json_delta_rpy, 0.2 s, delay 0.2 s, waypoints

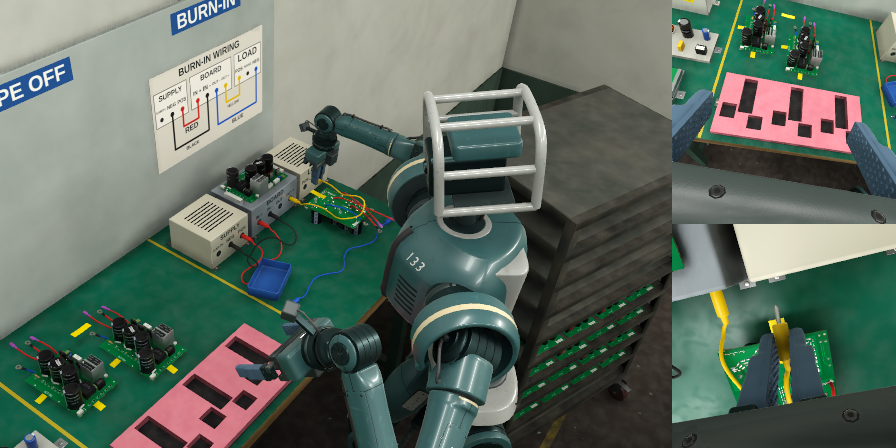R 269 -693 901, 10 -6 -99, -59 -80 -1, 11. L 385 215 1185, 63 -50 -59, -62 -78 -1, 110. Base. Camera 364 1038 2116, -7 -78 -62, -100 4 6

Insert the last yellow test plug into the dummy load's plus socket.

{"right": {"position": {"x": -4.3, "y": -13.7, "z": -30.7}, "rotation": {"roll": -0.6, "pitch": 0.8, "yaw": -0.3}, "grip": 0.00}, "left": {"position": {"x": 0.0, "y": 0.1, "z": 0.0}}, "base": {"forward": 0.0, "left": 0.1, "turn_left": 0.0}}
